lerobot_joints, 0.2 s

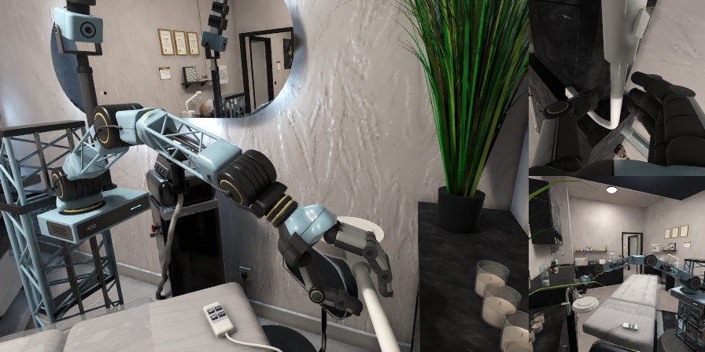R joints 15 57 0 47 25 27 -45, 1154 -228 1106, 78 -2 -63, 61 23 75, 43, tips 0 -34 176, 30 32 178, 0 32 178, -30 32 178. Torso joints 477. Camera 1202 -693 1444, -42 86 -29, 90 42 -5
{"j1.pos": 15.3, "j2.pos": 57.1, "j3.pos": -0.1, "j4.pos": 47.0, "j5.pos": 25.1, "j6.pos": 27.5, "j7.pos": -44.9, "grip.pos": 28, "thumb_x.pos": 0.0, "thumb_y.pos": -34.2, "thumb_z.pos": 175.9, "index_x.pos": 30.3, "index_y.pos": 31.9, "index_z.pos": 177.9, "middle_x.pos": 0.0, "middle_y.pos": 31.8, "middle_z.pos": 177.9, "ring_x.pos": -30.3, "ring_y.pos": 31.8, "ring_z.pos": 177.9, "t1.pos": 477.0}

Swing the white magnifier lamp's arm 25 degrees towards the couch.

{"j1.pos": 15.0, "j2.pos": 59.3, "j3.pos": -0.5, "j4.pos": 44.0, "j5.pos": 24.9, "j6.pos": 27.9, "j7.pos": -44.2, "grip.pos": 22, "thumb_x.pos": 0.0, "thumb_y.pos": -29.2, "thumb_z.pos": 175.9, "index_x.pos": 30.3, "index_y.pos": 26.9, "index_z.pos": 177.9, "middle_x.pos": 0.0, "middle_y.pos": 26.9, "middle_z.pos": 177.9, "ring_x.pos": -30.3, "ring_y.pos": 26.9, "ring_z.pos": 177.9, "t1.pos": 477.1}
